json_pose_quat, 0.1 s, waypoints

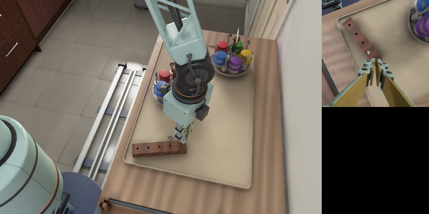R 246 -564 929, 0 0 -100, 89 -45 0, 4. Camera -180 -590 1684, 57 13 -81, 23 -97 0
{"arm": {"position": [0.246, -0.564, 0.929], "rotation": [0.001, 0.852, 0.524, 0.001], "gripper": 0.004}}

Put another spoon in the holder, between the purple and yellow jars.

{"arm": {"position": [0.246, -0.564, 0.943], "gripper": 0.000}}
